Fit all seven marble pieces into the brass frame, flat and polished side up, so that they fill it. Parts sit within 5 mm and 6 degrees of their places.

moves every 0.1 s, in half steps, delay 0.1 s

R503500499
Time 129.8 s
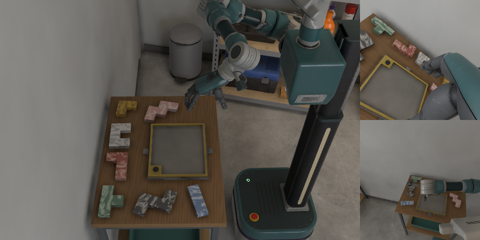C549 R516741477500600500400500497096t515488623i521606624m504606625r487607622l472604602e524697560

hold
Ri501500500r500489501l500498501
Ri502500500m501500500r500458494l502476507
Ri502500500m502500500r502437467l506446496
Rm502500500r503450448l507440468
Rl505463455
Rl501490465
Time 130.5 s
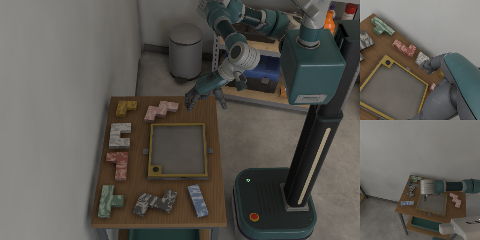C549 R516741477500600500400500497096t515488623i523605624m506606625r489542590l477549597e524697560

Rl500500486
Rr500501495l500501494
B500502500
B501509500
B503518500
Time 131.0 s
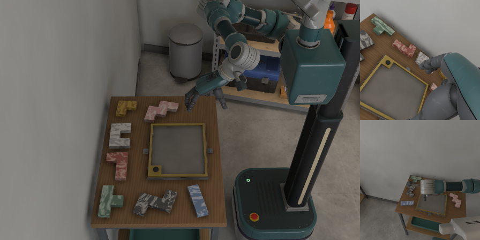C549 R516741477500600500400500497096t515488623i523606624m506606625r490540567l478539560e524697560

B505527499
B506535499
B507543499
B508549499
B509554499
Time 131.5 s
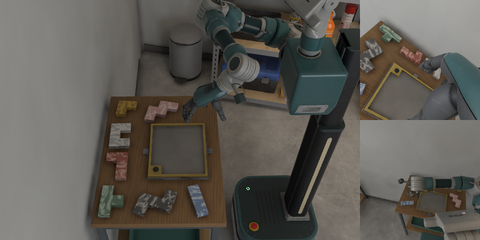C549 R514742462500600500400500498096t515488623i523606624m506606625r490540566l479539560e522697544

B510557499
B510560499
B510561499
B510561499
B510560499
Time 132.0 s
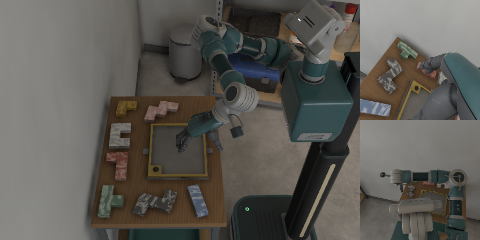C549 R509741431500600500400500498096t515488623i523606624m506606625r490540566l479539560e518697513

B509557499
B508553499
B508548499
R503498503 B507542499
B506535499
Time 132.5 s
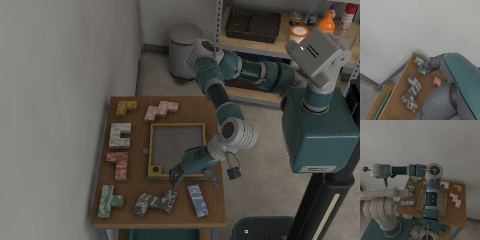C549 R505742400500600500400500499096t515488623i523606624m506606625r490540566l479539560e513697483

B505527499
B503519500
B501510500
hold
hold
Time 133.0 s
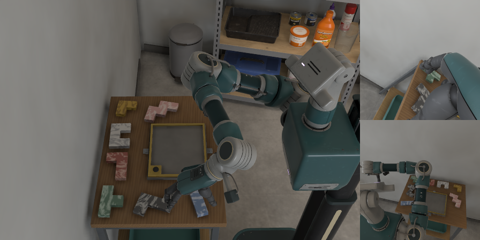C549 R502742387500600500400500499096t515488623i523606624m506606625r490540566l479539560e511696470

hold
hold
hold
hold
hold
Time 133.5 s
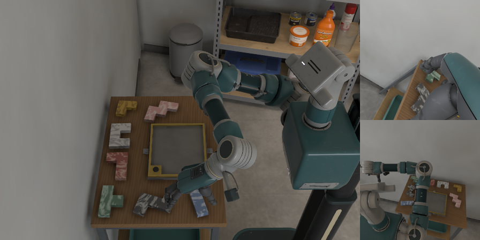C549 R503741387500600500400500499096t515488623i523606624m506606625r490540566l479539560e511697470

hold
R503494499
R503482499e500484500
R503466499e499468502
R502454501e499458502
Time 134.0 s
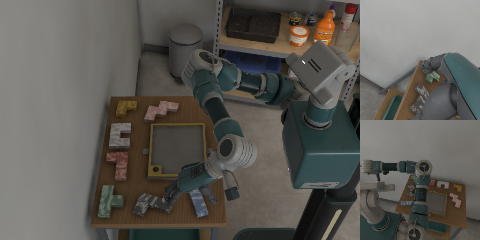C549 R503738387500600500400500499096t515488623i523606624m506606625r490540566l479539560e512695470

R502448501e501456503
R503456499e500460500
R503464499e498462499
R503474499e496466500
hold
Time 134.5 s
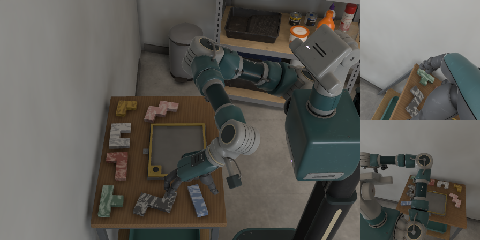C549 R503727387500600500400500499096t515488623i523606624m506606625r490540566l479539560e512683470

hold
hold
hold
hold
hold
R505500498498500499500
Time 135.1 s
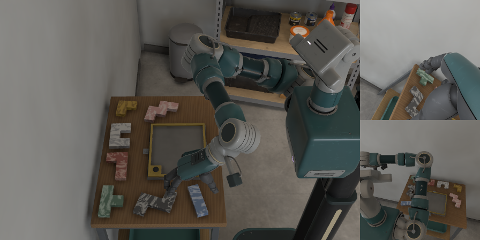C549 R503726387500600500400500499096t515488623i523606624m506606625r490540566l479539560e511681470

R508504495496500494500
R514510492491500490500e497508507
R520514488485502483500e495510513
R528516483481502478500e494510515
R534518479475504471500e491518518
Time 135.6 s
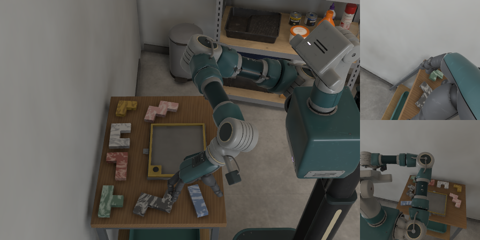C549 R506729385510599491401510499096t515488623i523606624m506606625r490540566l479539560e511683471

R542518475471506465500e490524522
R549516474468508460500e488528525
R556508472465512452500e487532527
R561500470461516444500e488534532
R565488469460518437500e489536534
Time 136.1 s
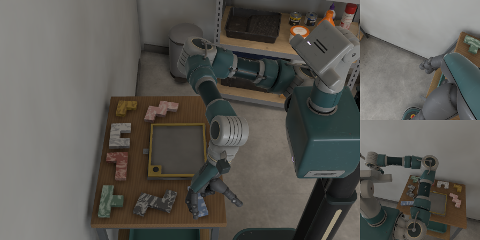C549 R520732377543582461411546499096t515488623i523606624m506606625r490540566l479539560e508689477

R565474471460522431500e490538537
R559460474459528424500e491544539
R552448477460532416500e492550542
R539434481462534408500e494550543
R520422486465536401500e496554544
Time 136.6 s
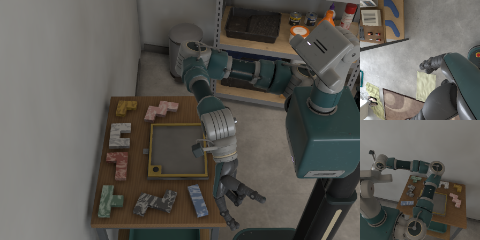C549 R536719368564519426461591489096t515488623i523606624m506606625r490540566l479539560e506699487

R498416495467538395500e499558547
R474416505471540390500e503560548
R451422516474540385500e507562550
R430434525475538381500e510560547
R410452534476538379500
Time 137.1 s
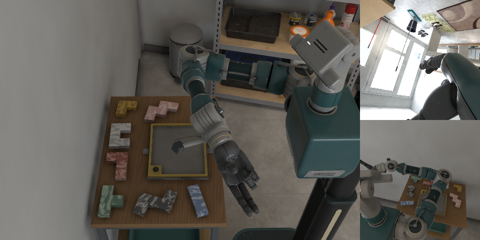C549 R528695369512451414547579461096t515488623i523606624m506606625r490540566l479539560e506712499

R394476543476538377500
R386502551476538377500
R383528560478538380500
R388554568479538381500
R399578573479538383500
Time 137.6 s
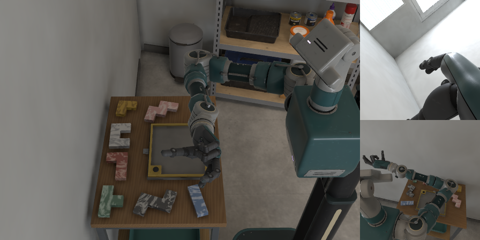C549 R494695384430471435570489429096t515488623i523606624m506606625r490540566l479539560e511726511

R412598578479540387500e530548539
R430614580481542394500e531540542
R452624585483544399500e532534538
R472628584485544404500e533532536
R492626583489544412500e533528532
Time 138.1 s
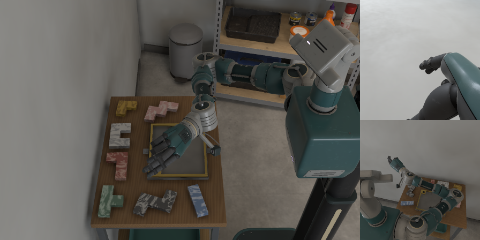C549 R474728408418546466496436423096t515488623i523606624m506606625r490540566l479539560e519738523

R510622581492544420500e532522529
R523616580496544426500e530518529
R533606575498542433500e529516526
R540592569501540441500e526514523
R547578563505536448500e523510519
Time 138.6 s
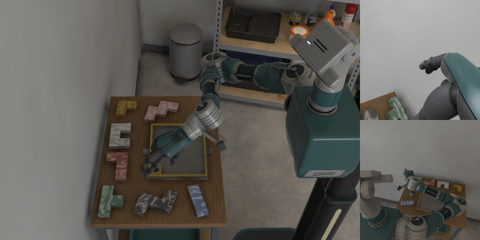C549 R480761431459590487428459444096t515488623i523606624m506606625r490540566l479539560e528745531

R547566557506532455500e521508519
R545556550506528462500e520506516
R540544541506524468500
R535532533505520476500
R527524523505516482500
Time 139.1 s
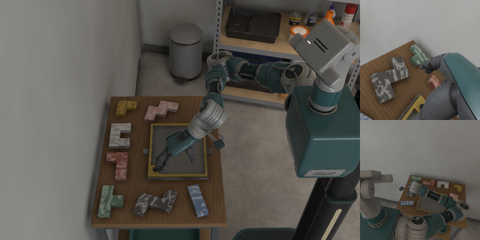C549 R493777445492600497407492465096t515488623i523606624m506606625r490540566l479539560e534747536

R520516516505510487500
R512506507
hold
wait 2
R501500498
Rt500501500i500497501m500499500
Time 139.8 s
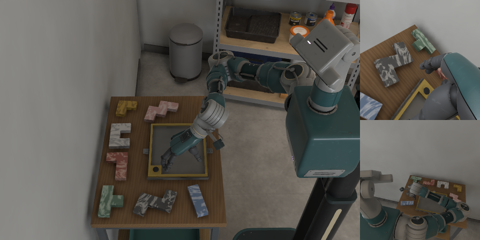C549 R497780449500600500404500471096t515488623i523606624m506606625r490540566l479539560e535748537

R509508487t500506501i500490501m500493500
R522518470t500512501i500486501m500488500
R535534449t500514501i501488500m500488500
R544548436t500512500i501489500m500488500
R544554436t500512500i500496500m500488500
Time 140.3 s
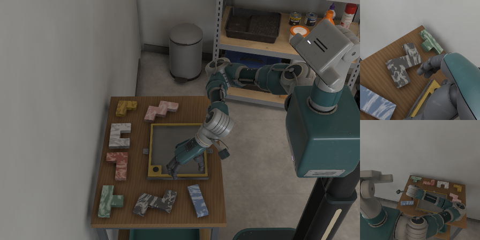C549 R502786441500600500404500471076t515501624i524590626m506594625r490540566l479539560e533752532

R539554444t500506500i500496500m500495500
R528546461t500505500i500496500m500495500e500530468
R517536479t500505500i500497500m500498500
R508520490t500499500i500500499m500499500
R505508498t500504500i500498500m500498500
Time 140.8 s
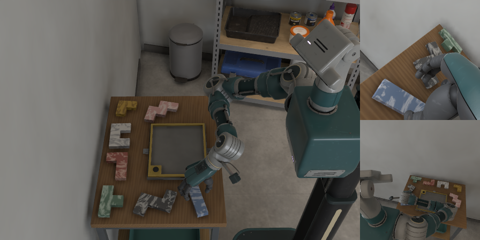C549 R509798430500600500404500471057t515512624i524583626m506584625r490540566l479539560e532763520

Rt500499500i500499500
Rm500499500
Rt500499500
hold
hold
R501498496
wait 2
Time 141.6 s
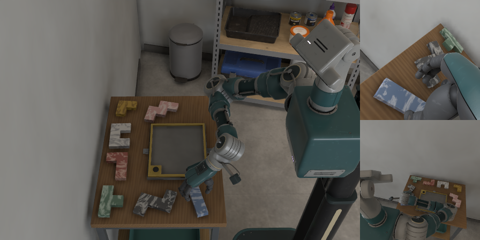C549 R510798430500600500404500471056t515512624i524582625m506582625r490540566l479539560e532764520

R505514504501502498500
R505530508t500503500i500497500m500497500
R506538507t500505500i500495500m500495500
R505538504i500495500m500495500
R502534501t500504500i500495500m500495500
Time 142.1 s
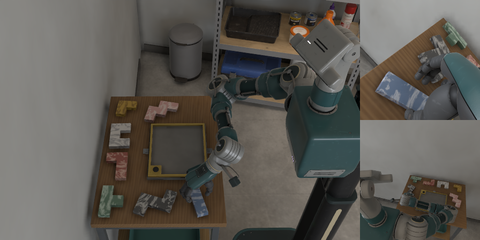C549 R510805432501600500404501472049t515515624i524579625m506579625r490540566l479539560e535765522

R501524498t500504500i500495500m500495500
R503514499t500504500i500495500m500495500
Rt500504500i500495500m500495500
Rt500504500i500499500m500498500
Rt500504500i500501500m500501500
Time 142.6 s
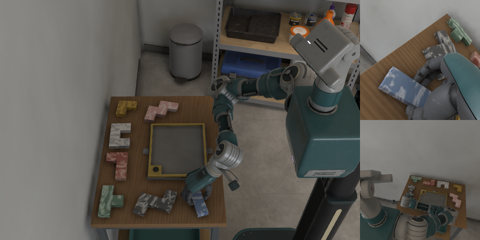C549 R510809432501600500404500472037t515520625i524573626m506572626r490540566l479539560e537767523

Rt500504499i500497499m500497499
Rt501510498i499493499m500493498r500500497l500500498
Rt501517496i499490498m500489497l501500497
Rt501518496i499490498r500500497
Rt501519496i499490498m500490497r500500497l501501497
Rr500500497
R503494497r500500497l500500498
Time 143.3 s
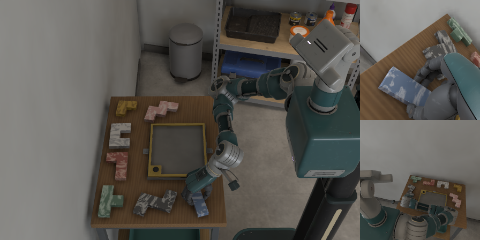C549 R510809432501600500404501472034t515522624i524571625m506571625r490540562l479540556e537767523

R501472496r500500497l500500498e485486499
R500448500500496500500
R503434510500476500500r500501497l500501498
R504432523500454500500
R505448532500436500500
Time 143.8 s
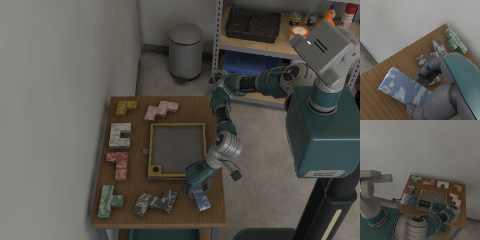C549 R510798434501600500408501460034t515522625i524571625m506571625r490540558l479541553e534762525

R503468536500424500500r499501499l500501499
R503480537500420500500
R503484537498420499500
R501488537498422499500t502519495r500502499l500500499
R499490536497424501500
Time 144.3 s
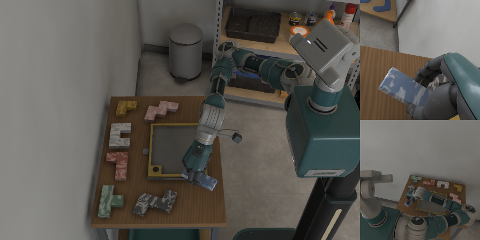C549 R511791444501600501456501410034t515522625i524571625m506571625r490542557l478542552e541742544

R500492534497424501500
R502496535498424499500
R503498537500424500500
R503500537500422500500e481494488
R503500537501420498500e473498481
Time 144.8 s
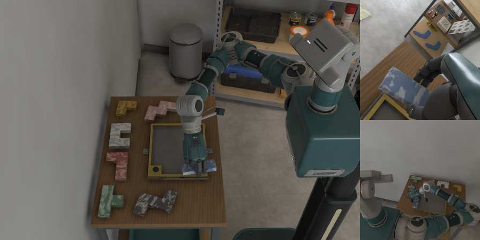C549 R511791455499600500526500403034t515522624i524571625m506571625r490543556l478542551e543735548

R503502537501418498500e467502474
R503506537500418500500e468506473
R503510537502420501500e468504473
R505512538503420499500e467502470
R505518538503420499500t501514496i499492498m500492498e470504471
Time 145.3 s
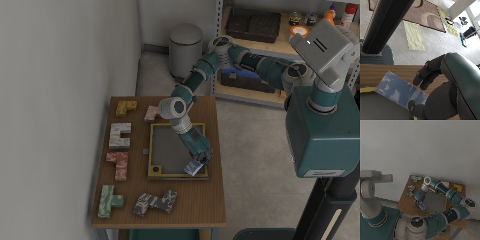C549 R511792466499600499585500447015t516534622i523564624m506564623r490543556l478542551e535735542

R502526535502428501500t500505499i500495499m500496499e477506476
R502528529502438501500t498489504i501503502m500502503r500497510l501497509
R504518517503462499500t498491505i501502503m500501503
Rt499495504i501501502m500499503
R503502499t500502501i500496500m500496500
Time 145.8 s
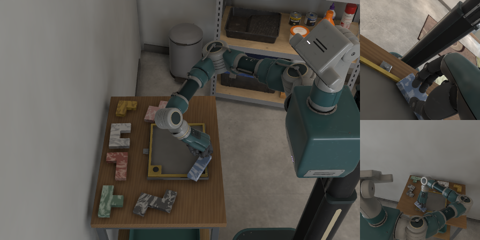C549 R512797473500600499600500497015t515532624i524563626m506562625r490540565l479539559e530736537

R503500499500500500500t500506500i500494500m500495500
Rt500498500i500501500m500502500
Rt500491500i500509500m500510500
Rt500485500i500515500m500515500
Rt500483500i500517500m500517500
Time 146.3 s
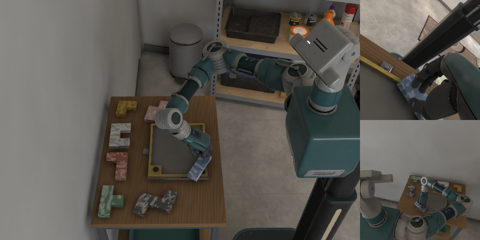C549 R512797473500600499600500497020t515530625i524564625m506564625r490540566l479539560e530736537

Rt500484500i500515500m500515500
hold
hold
hold
hold
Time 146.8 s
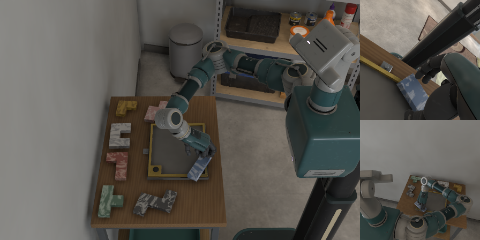C549 R512797473500600499600500497056t515512625i524582625m506582625r490540566l479539560e530736536

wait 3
R502494488500518500500
R503490475502536501500
R505490470502548501500
R506492468500554500500
R504494474500546500500
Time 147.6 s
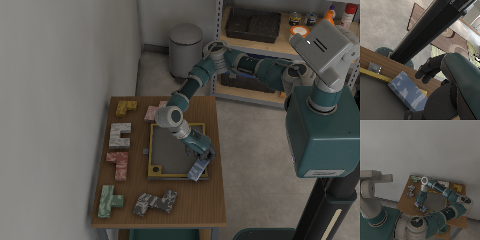C549 R512796469500600500597500474056t515511625i524582625m506582625r490540566l479539560e531737538

R503498480500530500500
R502500488500516500500
hold
hold
R503520499498498499500t500504500i500497500m500497500
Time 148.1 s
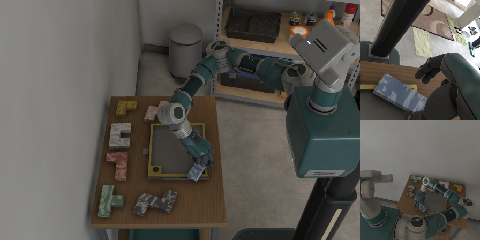C549 R512795465500600501587500450056t515511625i524582625m506582625r490540566l479539560e533737540

R503540499t500506500i500495500m500495500e500510496
R503542499500498500500t500506500i500495500m500495500
R503534499500498500500t500505500i500495500m500495500
R503520497t500504500i500495500m500495500
Rt500504500i500495500m500495500
